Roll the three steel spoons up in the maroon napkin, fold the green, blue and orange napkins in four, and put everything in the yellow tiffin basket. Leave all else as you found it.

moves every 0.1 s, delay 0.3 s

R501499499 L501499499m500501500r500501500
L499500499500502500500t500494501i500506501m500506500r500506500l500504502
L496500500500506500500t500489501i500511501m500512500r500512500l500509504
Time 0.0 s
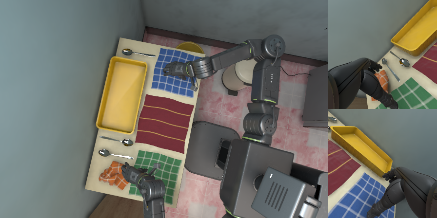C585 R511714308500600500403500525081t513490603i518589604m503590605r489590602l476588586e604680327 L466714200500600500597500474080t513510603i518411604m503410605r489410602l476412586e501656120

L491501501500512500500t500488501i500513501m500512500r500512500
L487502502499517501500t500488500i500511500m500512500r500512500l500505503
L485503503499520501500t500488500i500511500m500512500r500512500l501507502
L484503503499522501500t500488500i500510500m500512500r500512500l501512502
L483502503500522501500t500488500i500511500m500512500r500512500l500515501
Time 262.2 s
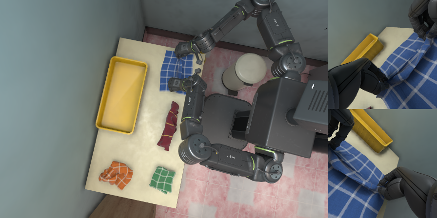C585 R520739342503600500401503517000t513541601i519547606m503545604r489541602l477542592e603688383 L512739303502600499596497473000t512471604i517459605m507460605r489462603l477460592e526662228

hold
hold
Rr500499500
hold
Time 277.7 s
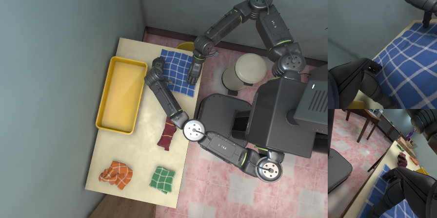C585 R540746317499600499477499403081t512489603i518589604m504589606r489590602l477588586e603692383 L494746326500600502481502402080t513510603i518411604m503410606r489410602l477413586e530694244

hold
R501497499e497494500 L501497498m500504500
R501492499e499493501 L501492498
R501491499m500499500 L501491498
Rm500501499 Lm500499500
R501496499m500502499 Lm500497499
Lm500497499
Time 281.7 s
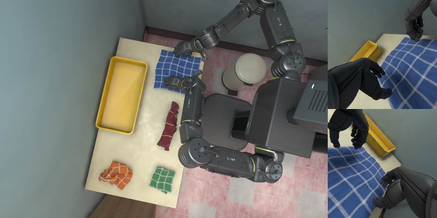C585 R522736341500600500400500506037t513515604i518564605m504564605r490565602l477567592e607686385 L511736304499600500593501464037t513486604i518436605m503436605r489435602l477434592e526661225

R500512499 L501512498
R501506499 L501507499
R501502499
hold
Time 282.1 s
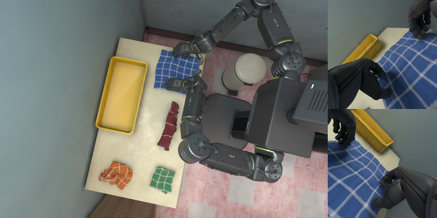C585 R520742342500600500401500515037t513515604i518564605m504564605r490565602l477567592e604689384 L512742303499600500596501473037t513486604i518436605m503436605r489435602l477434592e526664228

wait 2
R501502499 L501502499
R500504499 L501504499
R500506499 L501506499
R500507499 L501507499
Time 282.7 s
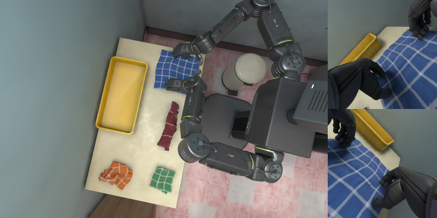C585 R520743342500600500401500515037t513515604i518564605m504564605r490565602l477567592e604690384 L512743303499600500596501473037t513486604i518436605m503436605r489435602l477434592e526665229

R501507499 L501508498
R501507499 L501507498
L501505499
hold
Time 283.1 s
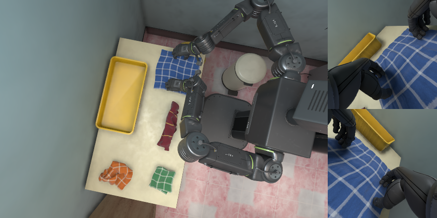C585 R520745342500600500401500515037t513515604i518564605m504564605r490565602l477567592e604691383 L512745303499600500596501473037t513486604i518436605m503436605r489435602l477434592e526666229

R500504499500501500500 Lt499501500
L500504499
Rt500500501m500501500
Ri500501500
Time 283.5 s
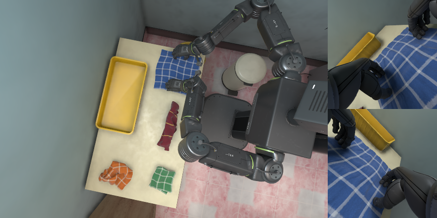C585 R520746342499600500401499515036t512515604i518564605m504564605r490565602l477567592e604691383 L512746303499600500596501473036t513485604i518436605m503436605r489435602l477434592e525667230

Rt501504500i500495500m500495500r500495500l500495500 Lt500496500i500505500m500505500r500505500l500504500
Rt501505500i500495500m500495500
Rm500495500r500495500l500495500 Li500505500r500506500l500504500
Ri500495500m500495500r500495500l500495500 Lt500496500i500505500m500504500r500506500l500504500
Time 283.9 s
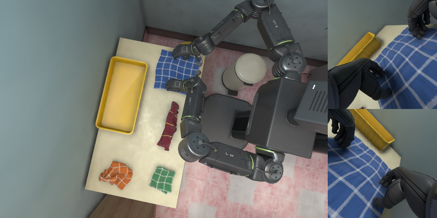C585 R520746342499600500401499516037t512515605i518564605m504564605r490565602l477566592e604691383 L512746303499600500596501473036t513485604i517436605m503436605r489435602l477434592e525667230

Rt501505500i500495500m500495500r500495500l500495500 Li500505500m500504500r500506500l500504500
Ri500495500m500495500r500495500l500495500 Lt500496500i500505500m500504500r500506500l500505500
Rt501506500i500495500m500495500r500495500l500495500 Lt500496500i500505500m500505500r500506500l500505500
Rt501507500i500495500m500495500r500495500l500494500 Lt500495500i500505500m500504500r500506500l500505500
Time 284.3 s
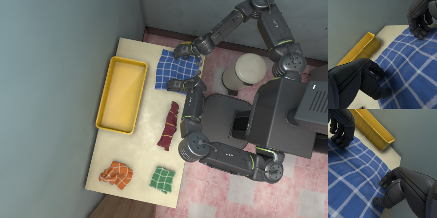C585 R520746342500600500401500516030t512516605i518559605m504558605r490558602l476560592e604691383 L513746303499600501596501473030t513484604i517440605m503441605r489442602l477439592e525667230

Ri500495500m500495500r500495500l501494500 Li500506500m500505500r500506500l500506500
Rt501508500i500495500m500495500r500495500l501494500 Lt500495500i500506500m500505500r500506500l500506500
Rt501509499i500495500m500495500r500495500l500494500 Lt500495500i500506500m500505500r500506500l500506500
Rt501510499i500495500m500495500r500495500l500495500 Lt500495500i500506500m500505500r500506499l500506500
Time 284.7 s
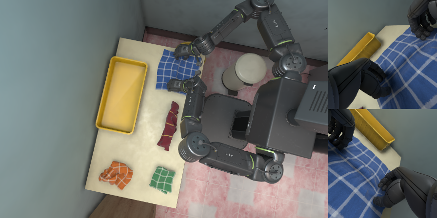C585 R520746342500600500401500516023t512516605i518553605m504552605r490552602l476554592e604691383 L513746303499600501596501473023t512481604i517445606m503447605r489450603l477445592e525667230

Rt501510499i500494500m500495500r500495500l500494500 Lt500494500i500506500m500505500r500506499l500506500
Rt501508500i500494500m500495500r500495500l500494500 Lt500494500i500507500m500505500r500505500l500506500
Rt500506500i500494499m500495500r500494500 Lt500494500i500501499m500505500l500506499
Rt500506500i500494498m500495500 Lt500494500m500505500
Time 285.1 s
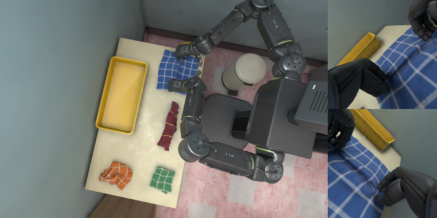C585 R520746342500600500401500516010t512523605i518546606m504545605r490545602l477545592e604691383 L512746303499600501596501473011t512476604i517452606m503453605r489458602l477453592e525667230

Rt500507500 Lt500494500m500505500
Rt501507498m500499499 Lt500497500i500501500m500501500
Rt501513496i499493497m500497498 Lt501492497i500505499m500502498
Rt502517494i498492496m500495497 Lt501487495i500508498m501504498
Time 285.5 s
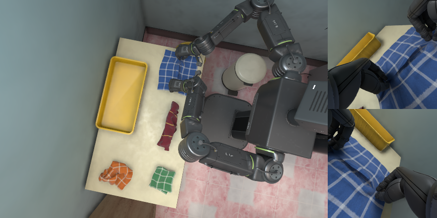C585 R520746342499600500401499516000t512528605i518541605m503540606r489539603l476540592e604691383 L513746303499600501596501473002t512471605i517454605m503459606r489462603l477460591e525667230

Lt501486495i500508498m501505498
Rt502516495
Rm501496499
Ri501492497
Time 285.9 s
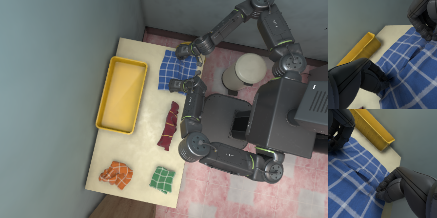C585 R520746342499600500401499516000t512529605i518539605m503539605r489538602l476540592e604691383 L513746303499600500596501473000t513469604i518457605m503459605r489462602l477460591e525667230

hold
hold
hold
Rm501497498
hold
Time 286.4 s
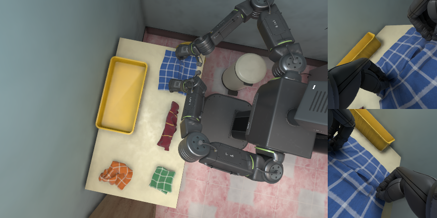C585 R520746342499600500401499516000t512529605i518539604m503538605r489538602l476540592e604691383 L512746303499600500596501473000t514469604i518458605m504460605r489462602l477460591e525667230

hold
R501503500 L501503499
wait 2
Ri499496498 L500502499i499505498m500503498r500499500l500500501
Rt501501500i501508503m500508502r499510502l497508502 Lt499499500i499494501m499492502r498488503l496492502
Rt500479502i501530505m499531503r498532503l495528502 Lt499521503i500477503m499471503r497469503l496472502
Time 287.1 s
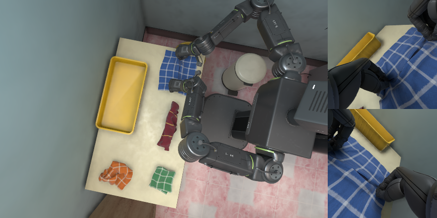C585 R520746342499600500401499516000t512531605i518536603m503539605r489538602l476540592e604691383 L512746303499600500596501473000t514469604i518458605m504459605r489462602l477460591e525667230

Rt500466501i503543502m500544500r499542500l499539497 Lt499535501i500459501m500462502r499459500l499461497
R500503500t500461499i500540499m501539500r501534498l503533493 L500503499t500538498i500462499m501461499r500470498l503467494
Rt501467495i497531495m502528497 Lt501531494i499470494m501471496r503485498
Rt501473493i496524493m501518496r501508498l503508496 Lt501523493i499490497m501476495r502491498l503492496
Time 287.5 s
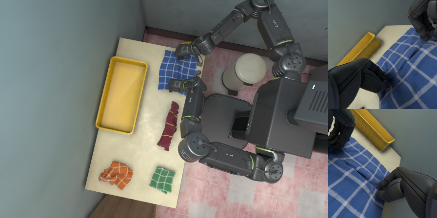C585 R520746342499600500401499516016t513524606i519552608m503553607r488559606l471558595e604691383 L512746303499600500596501473019t513477607i518445608m503445607r487441606l472442595e525667230

Rt501481493i497512495m501514496 Lt500516495i500499500m501483496
Rt500497498i500499500 Lt500501500i500504501
Rt500513505i501492503m499494502r500496500l500501500 Lt499492503m500503501l500499500
Rt500529507i501487504m499486503 Lt499491503i501504501m499509503
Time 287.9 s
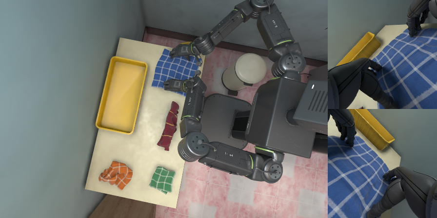C585 R520747342499600500401499516081t513486602i516592603m504590604r489585603l477581589e604691383 L512747303499600500596501473080t513514602i517411604m504409603r489417603l476416588e525668230

Rt501541504i501481504m499481502r500495500l499499501 Lm499509503
Rt500528503i500487503m500487501r500496500l500498501 Lt500491503i500508501m499508502r500504500l500501501
Rt501512501i500495500m500495500r500496500l500496502 Lt500485503i499511501m500507501r500508500l500505503
Rt501498499i500502499r500496500 Lt500488503i500508501l500506503
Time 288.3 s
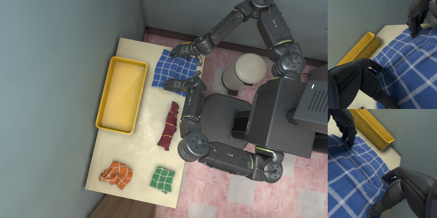C585 R520746342499600500401499516073t513498605i517582606m504584605r489582602l477582589e604691383 L512746303499600500596501473080t512510603i518414605m504411604r489414603l477414587e525667230

Rt500493499i501506498m500502500 Lt500493501i500503500r500505500l500506503
Rt500491499i501507498m500502500 Lt501497501i500499500
Rt500491499i501508498r500499500l500498501 Lt501500500
Rt500491499i500507498 Lr500501500
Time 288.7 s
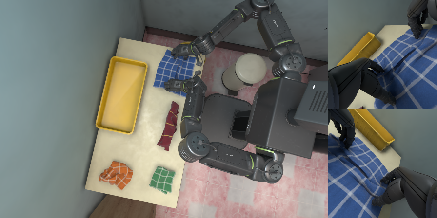C585 R520746342500600500401500515049t512512607i517572608m503576605r489577602l477579590e604691383 L513746303499600500596501473068t512502606i518424606m504418605r489422603l477420590e525667230

Rt501493499i500507498m500501500 Lt501501500i500498500l500501500
Rt501495499i500507498 Lt501502499i500498499m500499500
Rt500496499m500501500
Ri501506498
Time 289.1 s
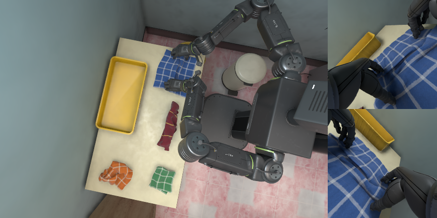C585 R520746342499600500401499515061t512503606i517575608m503577605r489576602l477577591e604691383 L512746303500600500596501473068t512502606i517423606m504418605r489423603l477422591e525667229

Rt500498500i501505498 Lm499500500r500501500
Ri501505498 Li500501500m500501500r500502500l500501501
Rt500499500
hold
Ri500504498 Lt500499500
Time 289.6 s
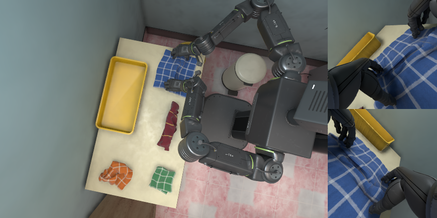C585 R520746342499600500401499515067t512498605i517578607m503578605r489576602l477576591e604691383 L512746303499600500596501473071t512503605i517421605m503418605r489424603l477423591e525667230

Ri500504498 Ll500501500
Ri500504498 Lr500501500
Li500501500
hold
Ri501504498
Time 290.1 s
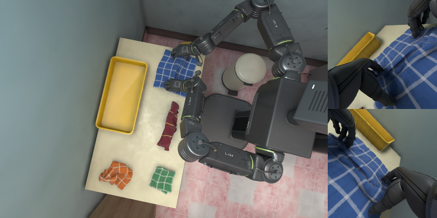C585 R520746342499600500401499515068t512497605i517578607m503578605r489576602l477576591e604691383 L512746303499600500596501473070t512504604i517422605m504418605r489425603l477425592e525667230

Ri501504498
Rm500501500 Lm500502500
Rt500499500
Ri500504498
Ri500504498
R500499499i500505498m500501500r500501500l500501499 L500498499i500499500m500500501r500499500l500499500
R501494499t500497499i501507498m500504500r500506500l500505498 L501493499t500502500i500495501m500497501r500494500l500495498
R501486499500498499500t501495499i501509498m500508500r500511500l500509496 L499485499500502500500t500505499i500492500m500494500r500488500l500490496
R503477498500495499500t501494499i500509498m500508500r500509500 L498476500500506500500t500506499i500492499m500493500l500490495e501485491
R505474497501490500500r500507500l500507497 L495474501500511500500i500494499r500492499e501484489
R508477496501485500500i500503499 L492477503500516500500r500495499e500486486
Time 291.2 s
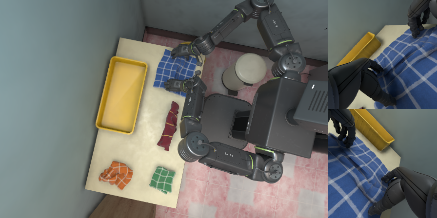C585 R520746342499600500401499516071t512496605i517580607m503580605r489578602l477577591e604691383 L512746303499600500596501473071t512504604i517421606m504418605r489424603l477423591e525667229

R509483496500481500500m500501500 L489483503500520500500e498493484
R510487496500479500500 L487488504500522500500e497497484
R510490496500478500500 L487491504500523500500e497499485
R510492495500478500500 L488492505501523500500e497502488
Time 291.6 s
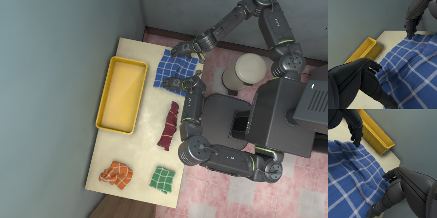C585 R521739341500600500400499507081t513490603i517588605m503588605r489589603l477585587e606688384 L511739304499600500593501463080t512510603i518412605m504411605r489412602l477413586e526662226

R510494494500478500500 L489494505501523500500e498501490
R509495493500479500500 L490495507501523500500e498504493
R508495491500479500500 L490496508500523500500e497509494
R508496489500479500500 L492496509500523500500e495517495
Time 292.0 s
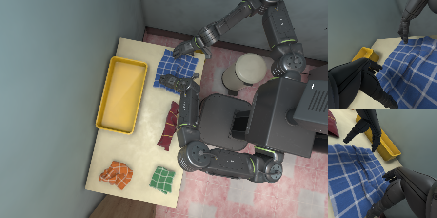C585 R524735340500600501402500482081t513490603i518588604m503588605r489589603l477585587e611686385 L507735305500600500581500441080t512510603i517413605m504411605r489411602l477413586e525661221

R507497488500478499500 L492497510500523500500e495519496
R507498486500478500500 L493498510501523500500
R506498485500478500500 L494498511501523500500
R506499483500478500500 L495499512501523500500
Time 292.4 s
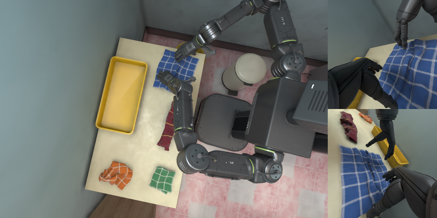C585 R527734338500600501409500460081t513490603i518588604m503588605r489589603l477585587e613686386 L503734308500600500563500422080t512510603i517413605m504411605r489411602l477413586e524663219

R506499482500478500500e489500498 L496499514501523500500
R505500481499478500500e486499497 L496500514501523501500
R505501481499479500500 L497501514500523501500
R504501480500479500500 L497502515500523501500
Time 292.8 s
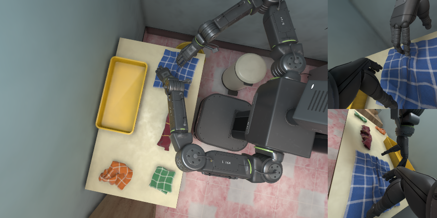C585 R529733334499600501421500438081t513490603i518588604m503588605r489589603l477585587e611686385 L501733312501600500541500409080t512510603i517413605m504411605r489411602l477413586e523669219

R504502480500479500500 L497502515500523500500
R504503479500478500500 L497503515501523500500
R504505479500478500500 L497505515501523500500
R505507479500478500500 L497507515501523501500
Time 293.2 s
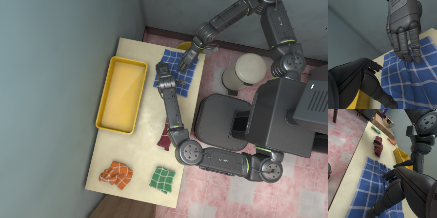C585 R530734328499600500439500421081t513490603i518588604m503588605r489589603l477585587e607686385 L500734317500600500517500401080t512510603i517413605m504411605r489411602l477413586e522677223

R504512482500481500500 L499512513501521500500
R504519486500486500500 L500519510501517500500
R502524491500491500500 L500524507501512500500
R501525495 L500525503
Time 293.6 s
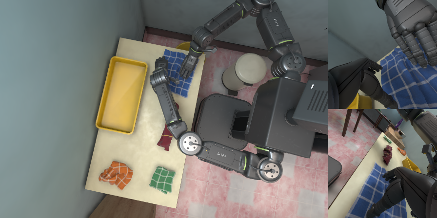C585 R532735321499600500460500408081t513490603i518588604m503588605r489589603l477585587e602687383 L498735323501600500491500400080t512510603i517413605m504411605r489411602l477413586e525685232

R501522497 L501522500
R501517498 L501517499
R501511499500500500500 L501511499
hold
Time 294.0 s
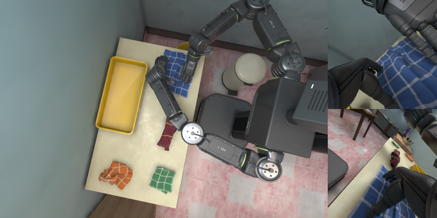C585 R532742318500600500473500404081t513490603i518588604m503588605r489589603l477585587e598691381 L498742326501600501475501403080t512510603i517413605m504411605r489411602l477413586e529692241

hold
hold
R502502499 L500502499t501500500
R504502498 L499502499
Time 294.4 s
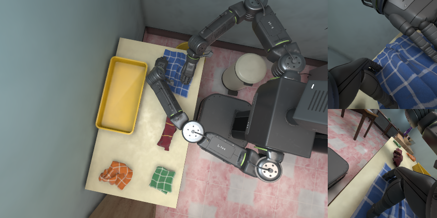C585 R532746318499600499473499404081t513490603i518588604m503588605r489589603l477585587e598692381 L498746326501600501474502403080t512510603i517413605m503411605r489411602l477413586e530694242

R507502498500499499500t499500500 L497502499499499500500t501499500
R509502497t500501500m501500501 L496502499
R510502497501498499500 L496502500499498500500
R510502497e502497501 L495502500m499501501
R510502497e502496501 L495502500m498502501
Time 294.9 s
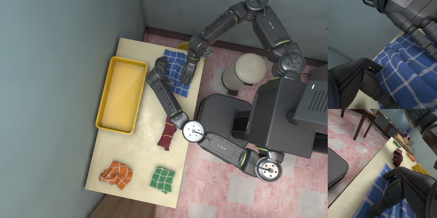C585 R533746317499600499473499404081t512489603i518588604m503589605r489589603l477585587e598693381 L497746326501600502474502403080t513510603i517413605m504411605r489411602l477413586e530694243

R510502497501499500500m502497501 L495502499499498501500
R510502497 L496502499m498503501
R509502497501498499500t501501500m502496501 L496502499t499498500
R507502498 Lm498504501
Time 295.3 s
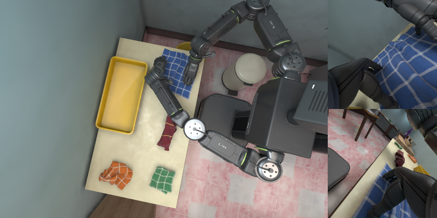C585 R536746317499600499475499403081t512490603i518588604m503591605r489589603l477586587e600692382 L496746327501600501476502403080t514510603i517413605m504409605r489411602l477413586e531694245

R505502498t502501500m501496501 L497502499499499500500t499498500
Lt499498500m499505501
R503502499m502495502 Lt499497500
Rt501501500
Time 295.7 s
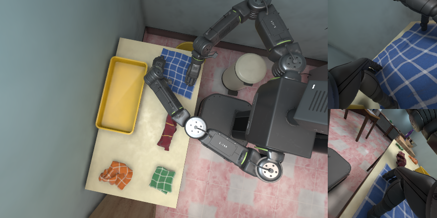C585 R539746316499600499476499403081t512491603i518588604m503590605r489589603l477586587e601691382 L495746327500600501477501403080t513509603i518413605m504409605r489411602l477413586e532694247

Lt499497501
Lt499498501m498505502
Rt499499500
Rt499498500m503495501
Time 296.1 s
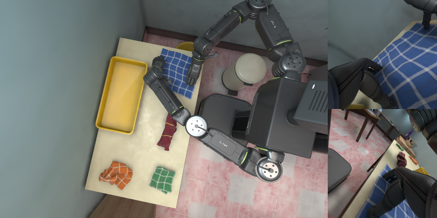C585 R539746316499600499476499403081t513491603i518588604m503590605r489589603l477586587e601691382 L494746327501600502477502403080t513507603i518413605m504410605r489411602l477413586e533694248

Lt499499500m498505501
Lt499500500
Rm502495501 Lm499506501
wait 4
Rm502495501 Lm500505501
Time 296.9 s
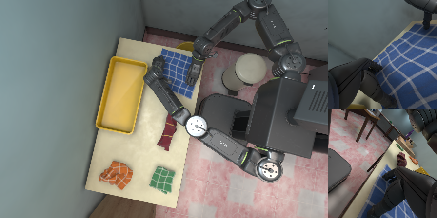C585 R539746316499600499476499403081t513490603i518588604m504589605r489589603l477586587e602691382 L494746327501600502477502403080t513506604i518413605m503411605r489411602l477413586e533694248

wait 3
Rt500501500
hold
Rt500502500m502494501 Lm500505501
Rt501503500
Rt501503500
Rm501495501 Lt500499500
hold
Rt500497501
hold
Rt500497500 Lt499500500
Rm501496501
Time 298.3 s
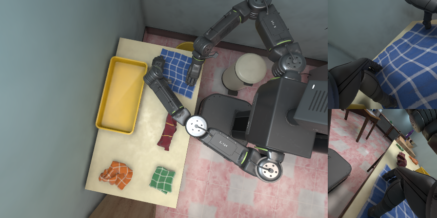C585 R539746316499600499476499403081t513494603i518588604m504588605r489589603l477586587e602691382 L494746327500600502477502403080t513506604i518413605m503411605r489411602l477413586e533694248

hold
Rt500499500
hold
hold
Rm500496501
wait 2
Lt498499500
Rt500501500 Lm500505502
hold
Rm501497501
hold
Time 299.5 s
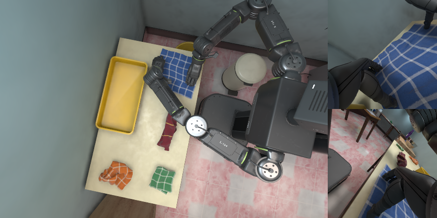C585 R539746316499600499476499403081t513490603i518588604m503588605r489589603l477586587e601691382 L494746327500600502477502403080t513506604i518413605m503411605r489411602l477413586e533694248

Lm500505501
R500499500t500506502i500495501m500494501r500496500l500497502 L501500498t500498502i500504501m500506500r500506500l500503502
R501493500m500494500 L501494498m500504499
R500486502501503500500t500505501i500496500m500495500r500496500 L501487496499498500500t501499501i500503500m500504500
R499478506500508500500t500509501i500497501m500501500r500495500l500497501 L503479492499494500500t501496500i500497499m500499500r500502500l500503502e485486475
R497476511500514500500t500520501i500491501m500498500r500495500l500497501 L506476487500489500500t501485501i500501500m500501501e478481463
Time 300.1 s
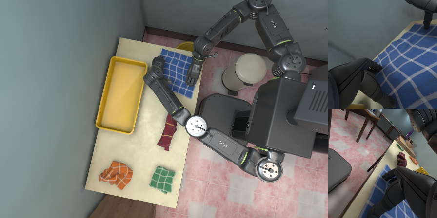C585 R539746316499600499476499403081t513491604i518587605m503588605r489588603l477585587e601691382 L494746327500600502477502403079t512505604i517414605m503412605r489412602l477413586e533694248

R496479515500518500500t500498500i500500499m500499500r500499500l500501500 L508479483500485500500t501475500i500506501m500505500
R495485518501520500500t500493499i500503499l500501500 L509484481500482500500t500505499i500497499m500502500r500499500l500499500
R495489520501521500500i500505499 L509488481500481500500
R495491520501522500500l500501500 L510490481500480500500m500499500
